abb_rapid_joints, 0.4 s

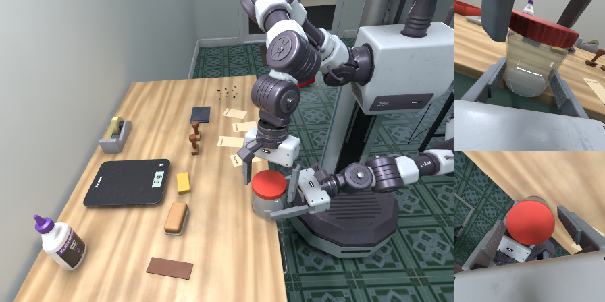R joints -18 136 9 99 -57 32 -22, 477 -469 89, 18 -4 -98, -53 -84 -7, 104. L joints 66 -22 -83 62 -6 -7 -117, 473 -467 25, 19 -98 -11, -98 -19 0, 81. Torso joints 483. Camera 883 -529 591, -73 -6 -68, -1 100 -7
T_ROB_R: MoveAbsJ [-18.0,135.9,9.5,99.3,-56.8,32.2,-22.3], vmax, fine, tool0;
T_ROB_R: g_MoveTo 104.0;
T_ROB_L: MoveAbsJ [66.0,-21.8,-83.3,62.4,-6.5,-6.9,-116.7], vmax, fine, tool0;
T_ROB_L: g_MoveTo 81.1;
Set_torso [483.0];

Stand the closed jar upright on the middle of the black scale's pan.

T_ROB_R: MoveAbsJ [-4.3,124.2,2.3,118.3,-49.7,4.8,-34.4], vmax, fine, tool0;
T_ROB_L: MoveAbsJ [66.0,-21.8,-83.3,62.3,-6.4,-6.8,-116.7], vmax, fine, tool0;
T_ROB_L: g_MoveTo 75.0;
